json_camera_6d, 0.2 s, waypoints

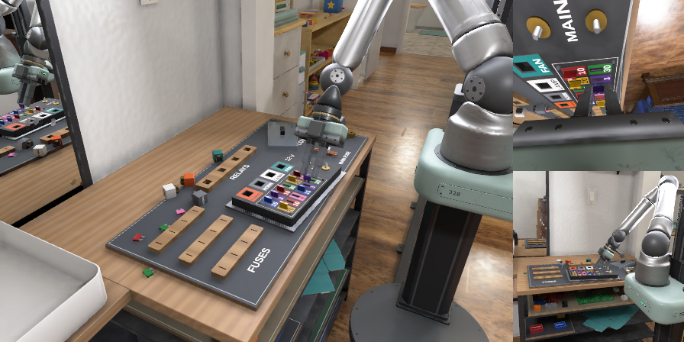R 125 1 912, -28 96 0, 84 24 -48, 17. Base. Camera 521, 0 -87 -49
{"arm": {"position": [0.125, 0.001, 0.912], "rotation": [0.457, 0.137, 0.879, 0.844, 0.244, -0.477], "gripper": 0.017}, "base": [0.000, 0.000, 0.000]}

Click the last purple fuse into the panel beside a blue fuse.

{"arm": {"position": [0.124, 0.004, 0.915], "rotation": [0.460, 0.146, 0.876, 0.843, 0.238, -0.483], "gripper": 0.000}, "base": [0.000, 0.000, 0.000]}
